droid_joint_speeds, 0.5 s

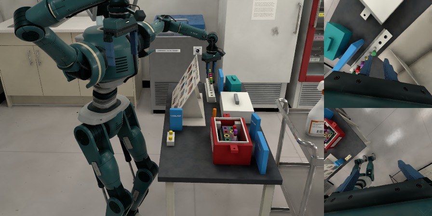R joints -6 132 37 93 -44 109 -153, 344 -335 571, 0 0 -100, 0 -100 0, 110. L joints 80 102 -97 86 -87 74 -52, 274 641 173, 0 0 -100, -57 -82 0, 32. Torso joints 460. Base. Camera 915 -1107 880, -44 77 -46, 88 48 -2

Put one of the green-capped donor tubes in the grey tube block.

[0.00, 0.00, 0.00, 0.00, 0.00, 0.00, 0.00, 0.00, -0.16, -0.17, -0.23, -0.25, 0.17, -0.36, -0.14, 0.71, 0.000, 0.000, 0.000, 0.000]
